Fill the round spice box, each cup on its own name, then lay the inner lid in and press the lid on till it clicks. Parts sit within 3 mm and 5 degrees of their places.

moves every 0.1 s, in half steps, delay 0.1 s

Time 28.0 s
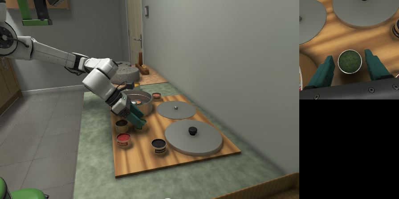C524 R492595405568573504506500400065e410549475

R498506499
hold
hold
R500498500500500500482
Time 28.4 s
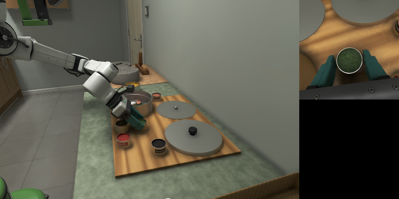C524 R492596405568573504506500400058e410549475

hold
hold
R500500500
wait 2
R500478500e502496501
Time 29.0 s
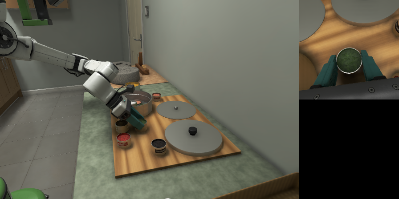C524 R492596405568573504506500400050e410549475

R499454502
R500430507
R502418518
R502418537500498500500
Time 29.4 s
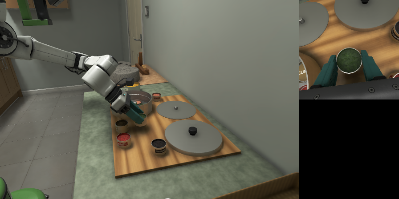C524 R492585406568573504506500400050e411542477

R502430559500496500500e468458529
R506452585500490500500
R507474605500486500500
R506496614501486498500
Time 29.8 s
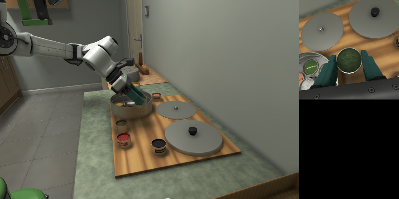C524 R493573421568573507511500401050e402535484

R506510614501486498500
R505518611500486500500
R505518604500488500500
R504518580500492500500
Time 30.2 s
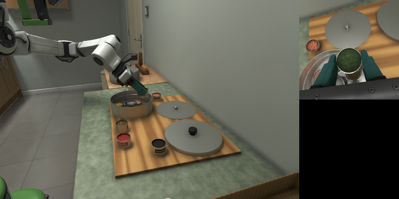C524 R494575444567573514521500402050e388533487

R502518552
R501512524
hold
hold
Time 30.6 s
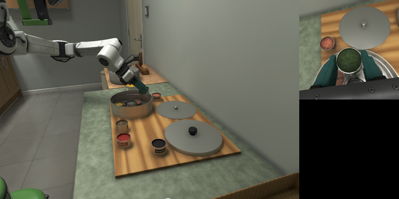C524 R495578454567573516523500403050e384533487

hold
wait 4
R499520497e496520495
R499544497
R500558500
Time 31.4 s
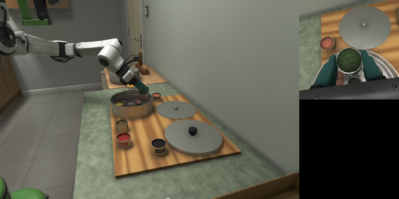C524 R495581454566573516523500403050e384537486

R500560500
R500552500
R500538500
R498524499
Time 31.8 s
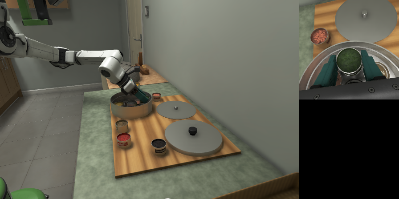C524 R495592454567573516523500403050e383543484

R498512499
hold
R500500500
hold
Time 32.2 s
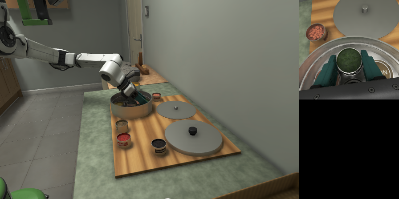C524 R495595454566573516523500403050e383544484

hold
R500500500500500500510
R500500500500500500507
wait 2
R498488499
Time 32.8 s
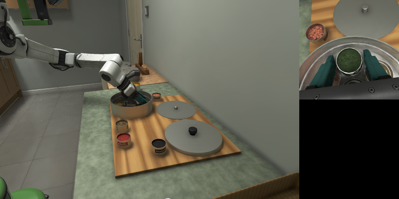C524 R495595454566573516523500403057e383543484

R498468499
R498444492e504480508
R496426478e513472509
R492430461499498504500
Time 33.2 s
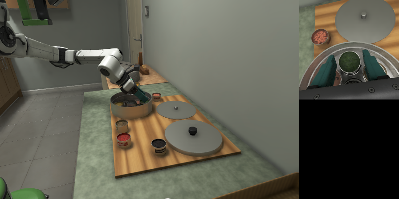C524 R494585452566573516523500403057e384539486

R487446448497492512500
R484468434494484520509
R481484425492480526500
R477498415490478529500
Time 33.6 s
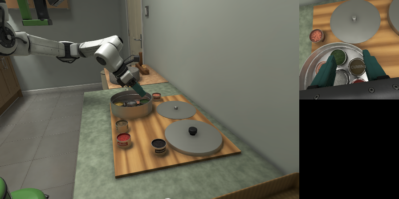C524 R491577438555582518532500405057e399534485

R474508406487478530500
R473514396487478530500
R474518391486478529500
R472518390486478529500e597492444
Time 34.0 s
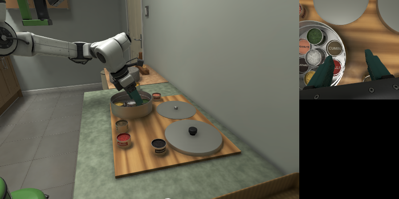C524 R485579417533593517547499412066e420536475

R474518391484476528500e592466448
R475516397482476527500e578472448
R475516404479478527500e559492451
R478514413481480526500e544510455
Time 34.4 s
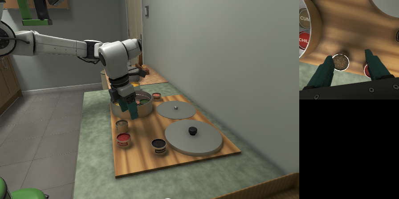C524 R480583395511599509562500421066e437531464

R482514423482482519500e532524459
R484514434487486513500
R488516449
R493514467
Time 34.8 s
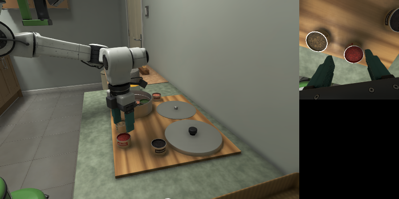C524 R477586381500600500569500428066e443536456

hold
R499502497
hold
hold
R500518500
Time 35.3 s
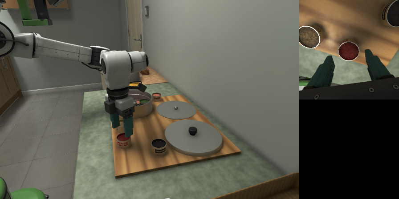C524 R476587379501600500569500428066e443537455

R500538500
R500546500
R500542500500500500493
R498530499
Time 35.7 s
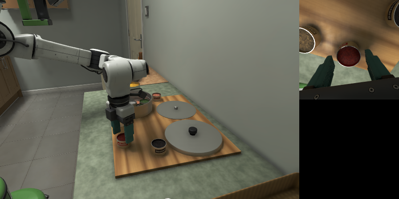C524 R476596379500600500569500428066e442542454

R500516500
R500506500
hold
hold
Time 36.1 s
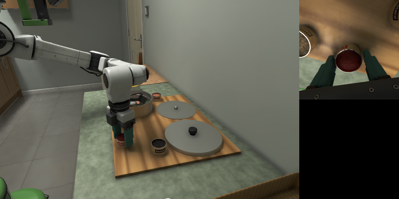C524 R476598379500600500569500428059e441543454

R500498500500500500481
hold
hold
hold
